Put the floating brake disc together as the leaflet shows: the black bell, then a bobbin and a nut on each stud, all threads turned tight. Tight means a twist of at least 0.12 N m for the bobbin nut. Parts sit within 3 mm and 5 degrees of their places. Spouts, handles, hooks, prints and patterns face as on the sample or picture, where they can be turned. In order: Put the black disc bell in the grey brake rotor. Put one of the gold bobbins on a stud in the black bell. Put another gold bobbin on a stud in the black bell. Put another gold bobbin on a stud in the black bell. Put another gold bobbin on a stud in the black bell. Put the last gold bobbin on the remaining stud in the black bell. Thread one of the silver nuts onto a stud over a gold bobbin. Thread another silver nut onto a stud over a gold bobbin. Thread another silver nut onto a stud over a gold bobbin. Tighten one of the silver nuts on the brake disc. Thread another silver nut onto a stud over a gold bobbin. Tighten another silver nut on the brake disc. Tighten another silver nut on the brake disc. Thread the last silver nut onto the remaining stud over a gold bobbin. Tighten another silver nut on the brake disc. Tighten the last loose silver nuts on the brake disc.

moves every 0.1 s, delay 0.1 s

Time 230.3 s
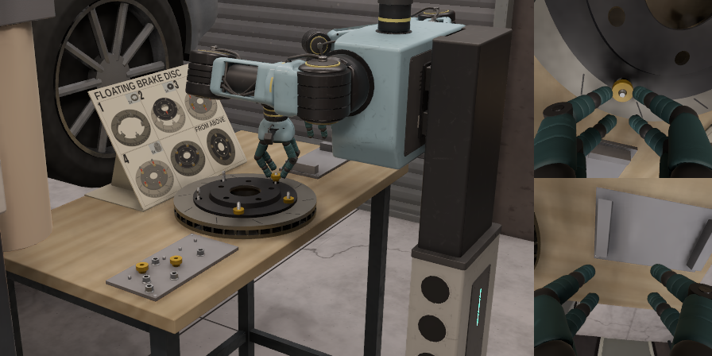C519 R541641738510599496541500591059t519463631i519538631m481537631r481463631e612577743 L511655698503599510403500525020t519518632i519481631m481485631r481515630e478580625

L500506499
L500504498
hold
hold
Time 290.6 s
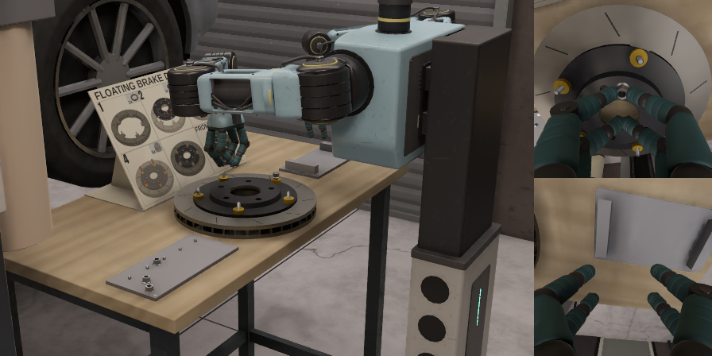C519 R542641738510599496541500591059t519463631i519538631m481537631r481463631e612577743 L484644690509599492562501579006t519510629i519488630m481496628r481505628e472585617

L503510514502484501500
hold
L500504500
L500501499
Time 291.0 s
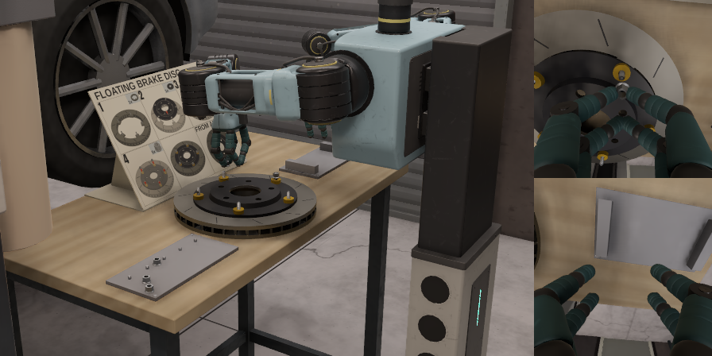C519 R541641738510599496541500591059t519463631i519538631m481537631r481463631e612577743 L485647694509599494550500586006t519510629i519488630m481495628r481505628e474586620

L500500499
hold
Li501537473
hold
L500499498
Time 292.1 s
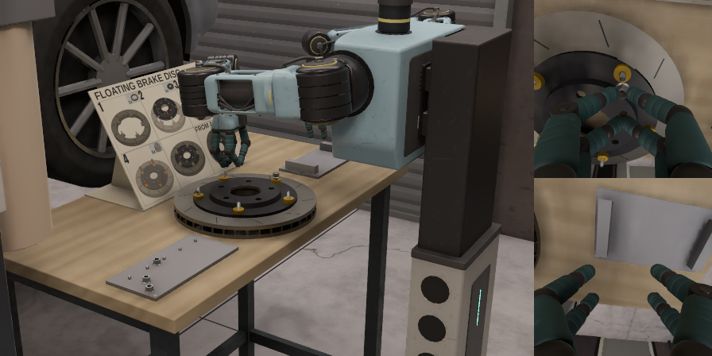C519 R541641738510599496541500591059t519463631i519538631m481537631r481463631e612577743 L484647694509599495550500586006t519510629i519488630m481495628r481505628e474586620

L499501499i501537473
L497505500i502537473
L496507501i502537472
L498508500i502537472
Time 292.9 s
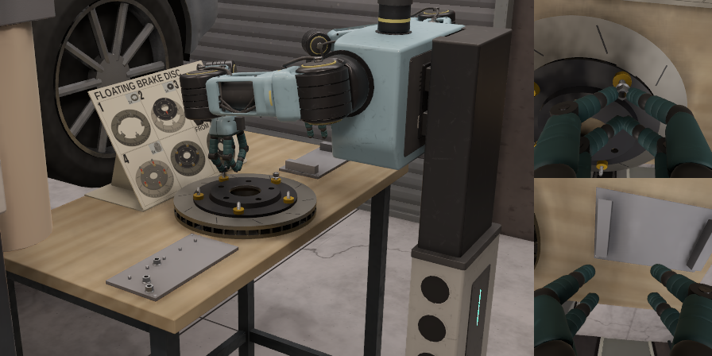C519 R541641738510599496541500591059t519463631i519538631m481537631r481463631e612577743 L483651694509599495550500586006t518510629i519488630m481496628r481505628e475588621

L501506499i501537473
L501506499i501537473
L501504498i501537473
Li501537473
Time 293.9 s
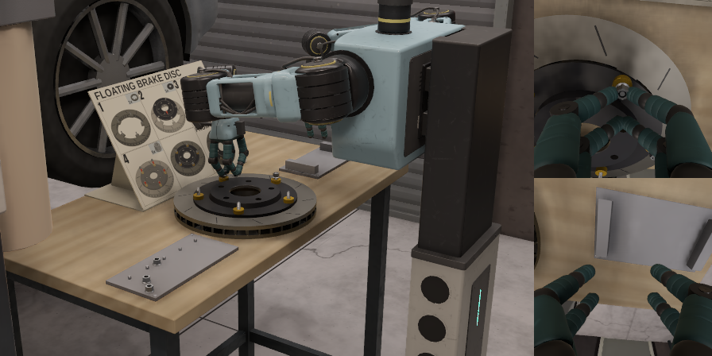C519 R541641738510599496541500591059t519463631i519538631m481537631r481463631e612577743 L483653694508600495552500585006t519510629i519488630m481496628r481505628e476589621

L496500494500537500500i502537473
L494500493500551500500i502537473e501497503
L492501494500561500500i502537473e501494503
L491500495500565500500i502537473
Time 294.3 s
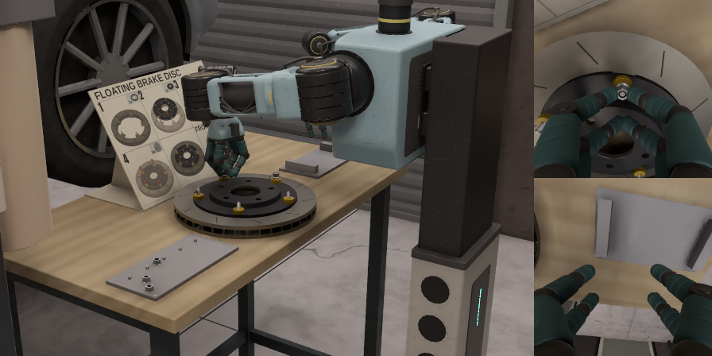C519 R542641738510599496541500591059t519463631i519538631m481537631r481463631e612577743 L481653693504600491590500544006t519510630i519488630m481496628r481505628e476588621

L490500497500566500500i502537473
L490500499499566500500i502537473
L491500501499566500500i502537473e502496504
L491500503500565500500i502537473e500495501
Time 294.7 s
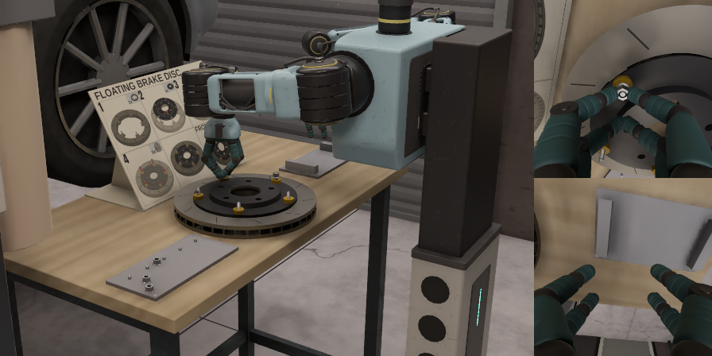C519 R541641738510599496541500591059t519463631i519538631m481537631r481463631e612577743 L477653692496599491593500464006t519511630i519488630m481496628r481505628e476587622

L492500505500565500500i502537473e500495501
L494500506500566500500i502537473e500498501
L496500507500566500500i502537473e500499501
L498500508500566500500i502537473m500531477e499497499
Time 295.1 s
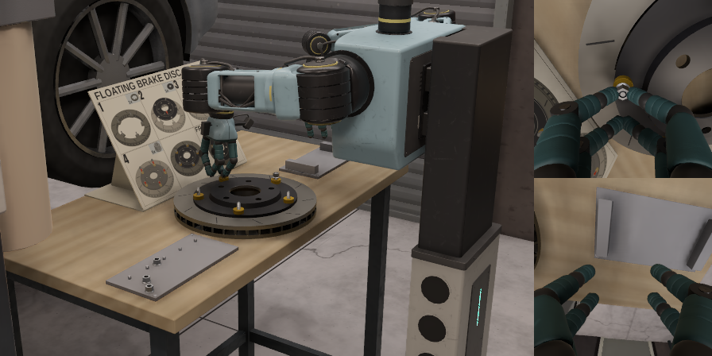C519 R541641738510599496541500591059t519463631i519538631m481537631r481463631e612577743 L475653695491600496538500407006t519511630i519489630m481496628r481505628e475585621

L500500508500566500500i502537473e499499499
L502500508500566500500i502537473e499500498
L504500508500566500500i502537473e500500500
L505500507500566500500i502537473e500500500
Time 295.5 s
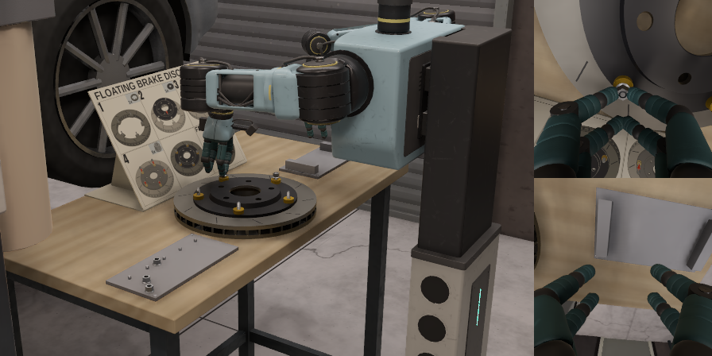C519 R541641738510599496541500591059t519463631i519538631m481537631r481463631e612577743 L475654698491600504458500409006t519511630i519489630m481496628r481505628e474585621

L507500506501566500500i502537473e499501498
L509500504501566500500i502537473e499503499
L510500503500566500500i502537473e501503501
L510500501500566500500i502537473e501502500
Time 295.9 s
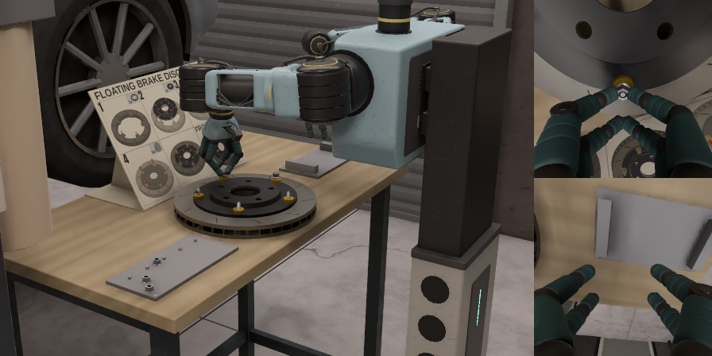C519 R541641738510599496541500591059t519463631i519538631m481537631r481463631e612577743 L477654701497600509405500469006t519511630i519489630m481496628r481505628e474585620

L510500499500565500500i502537473m500530477
L510500497501565500500i502537473
L510500495501566500500i502537473
L509500493500566500500i502537473
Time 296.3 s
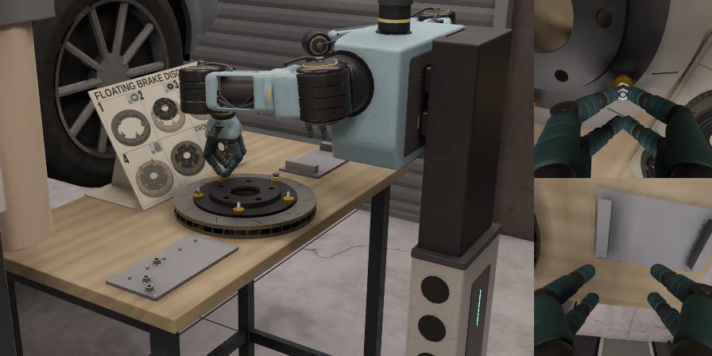C519 R542641738510599496541500591059t519463631i519538631m481537631r481463631e612577743 L481654701505599509412500548006t519511630i519489630m481496628r481505628e474586620

L507500492500560500500i502537473e502499502
L505500492500548500500i502537473
L503500494500533500500i502537473
L502500496500517500500i502537473
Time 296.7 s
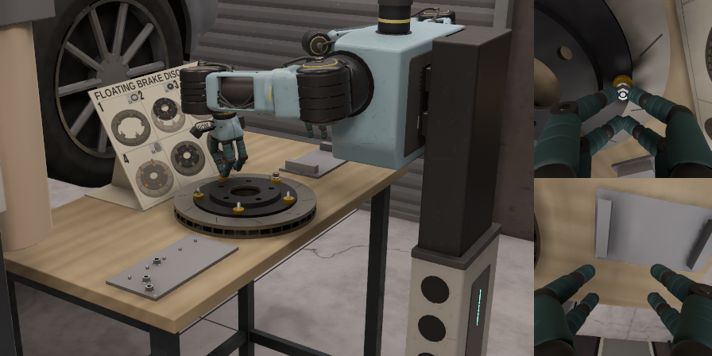C519 R542641738510599496541500591059t519463631i519538631m481537631r481463631e612577743 L483654699509600504457501590006t519511630i519489630m481496628r481505628e475586621

Li502537473
L500500498i502537473
Li502537473
Li502537473
Rt500512500i500488500m500488500r500512500 Lt500488495i502521489m500517490r500483491
Lt500499500i500499500m500499500r500499500
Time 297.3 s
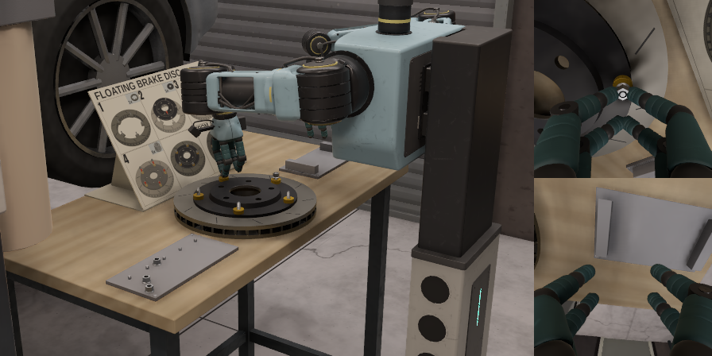C519 R542641738510599496541500591056t519464631i519536631m481536631r481464631e612577743 L483654698509600503462501593006t519511630i519488630m481495628r481505628e475586621

R497499496500497500500t500512500i500488500m500488500r500512500 L500499498t500502500i500498500m500498500r500502500
R491499492500490500500t500511500i500488500m500488500r500512500 Lt500504500i500496500m500496500r500504500
R480499485500478500500t500507499i500488497m500488497r500512497 L500497498t500507500i500493500m500491501r500509501
R466499477500464500500t500503500i500496500m500496500r500504500 L500491497501498500500t500509500i500492500m500489501r500510501
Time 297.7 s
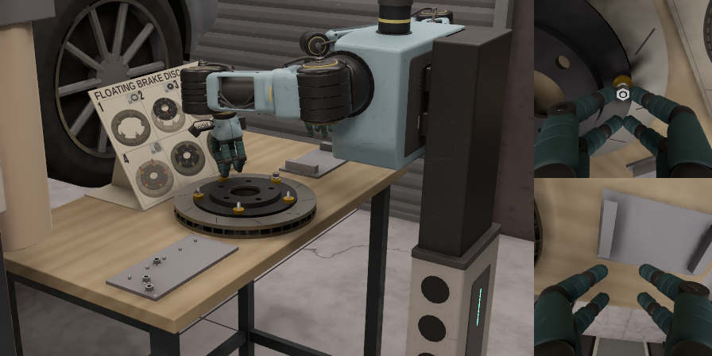C519 R538641736510599497530500595026t519479631i519521631m481521631r481479631e609577744 L483653698509600503462501593015t519515630i519484630m481491629r481509629e475586621

R453499469500453500500t500507499i500489497m500489497r500511497 L498484490501491500500t500505501i500495501m500490502r500510502
R444499464501445500500t500517494i500475489m500475489r500525489 L494477479500480500500m500493502
R439499461501440501500t500504499i500493498m500493498r500507498e429497496 L488477465500467500500m500496501r500504501
R436499459500439501500t500496502i500506503m500507503r500493503e428496489 L484483452500453499500
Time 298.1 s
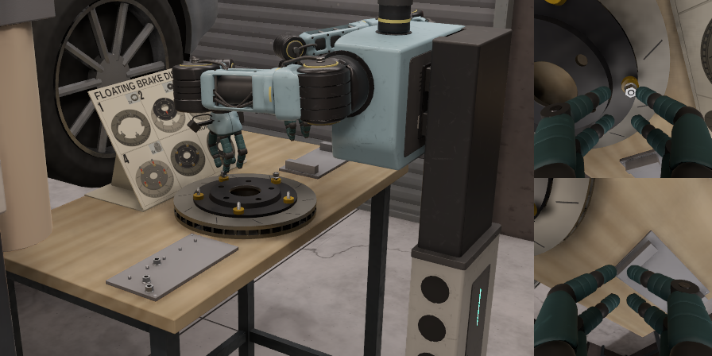C519 R519641725510599504467500594000t519491627i519505625m481506626r481494626e586577745 L481647692508600506443500582025t519521631i519479631m481481631r481519631e469583613

R434499458500438501500i500514506e429497482 L481491441500443499500r500502500
R433499458500438501500t500494502e432500476 L479497435500438499500m500499500
R434499458500440501500e436502471 L477499432499437499500
R438499460500444501500e444502467 L476500430499436499500
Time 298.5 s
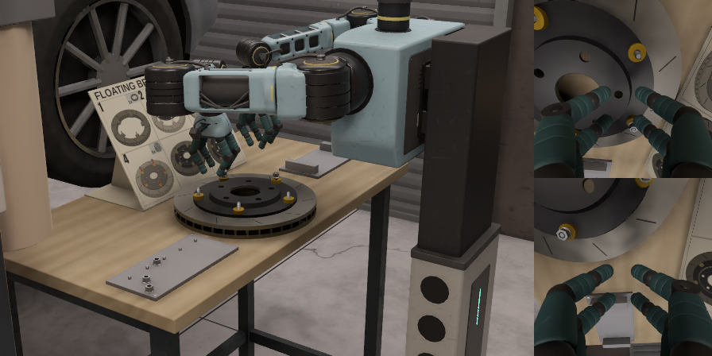C519 R495641711506599509411501545020t519482631i519518631m481518631r481482631e562576737 L473645671502599511403500524025t519521631i519479631m481480631r481520631e460580590

R449502466500454501500r500499500e455502469 L477500429499436499500
R464507476500467501500 L477500427499436499500
R480516486500481501500 L478499426499436500500
R492527494 L479500424499436500500
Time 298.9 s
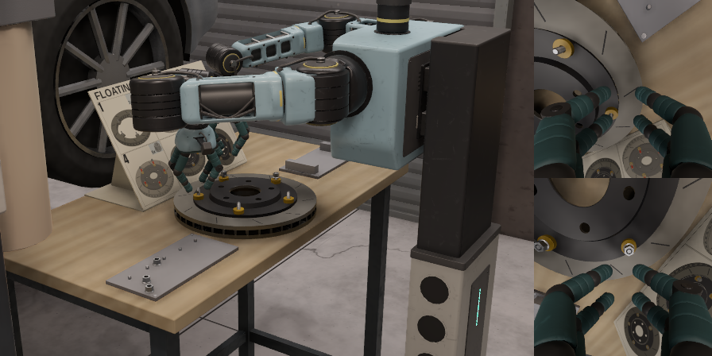C519 R480643701501599510400501501021t519481631i519518631m481518631r481482631e548578728 L464644645495599510415501448025t519521631i519479631m481480631r481520631e461579564

R498530499500497502500 L481500423499436499500
R501526501 L482500422499436499500
R501517501500500501500 L483500421498436499500
L484500421498435500500
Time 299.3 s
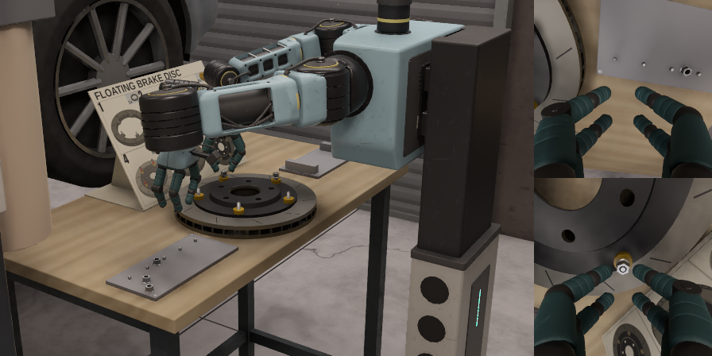C519 R479653701500599511400500498021t519481631i519518631m481518631r481481631e547582727 L456644618490599504477501403025t519521631i519479631m481480631r481520631e471579540

L486500420498435500500
R502500500 L488500421499436500500
L491505422499436500500
Re500501499 L493512424499437500500e544500469
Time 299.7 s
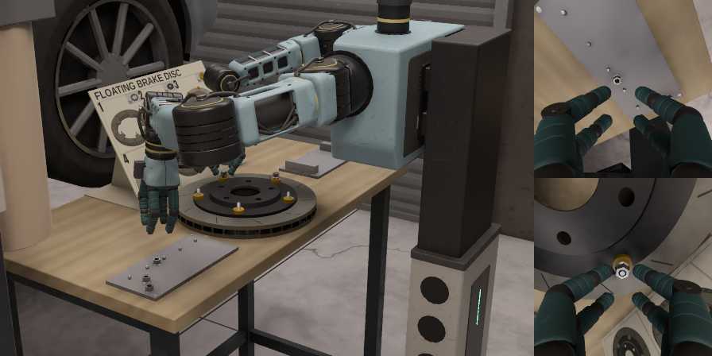C519 R479653701500599510400500498021t519481631i519518631m481518631r481481631e547582727 L451645590491600496554501416025t519521631i519479631m481480631r481520631e487578523

L494522432499443500500
L496532444499453500500
L498533461499467500500
L500527478499481500500
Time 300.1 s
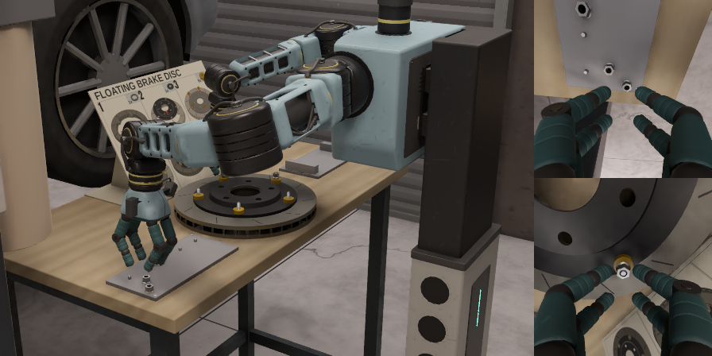C519 R479653701500599511400500498021t519481631i519518631m481518631r481481631e547582727 L449655568496600491592500462025t519521631i519479631m481480631r481520631e498578517

L501516491
L501507498
hold
hold
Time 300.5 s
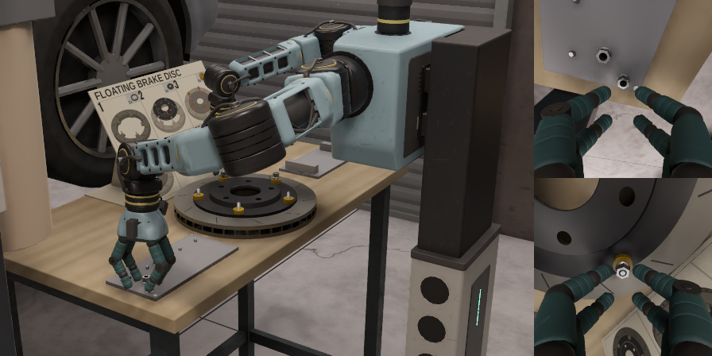C519 R479653701500599511400500498021t519481631i519518631m481518631r481481631e547582727 L449659566497599490595500468025t519521631i519479631m481480631r481520631e497578517

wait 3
L502499502
hold
L502499502
hold
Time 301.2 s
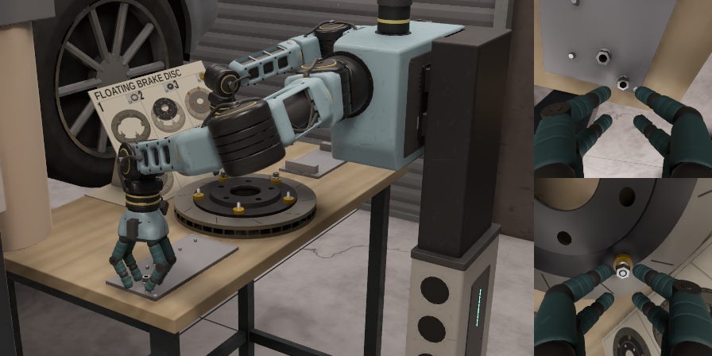C519 R479653701500599511400500498021t519481631i519518631m481518631r481481631e547582727 L449659567497599490595500468025t519521631i519479631m481480631r481520631e497578517

hold
hold
L502505501
L502510501500499500500
L502512501
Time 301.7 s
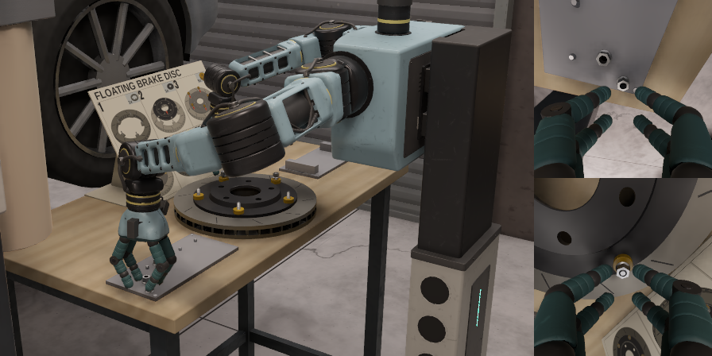C519 R479653701500599511400500498021t519481631i519518631m481518631r481481631e547582727 L449660567497599490595500468025t519521631i519479631m481480631r481520631e496578517

L501509500
L501505500
L501502500
hold
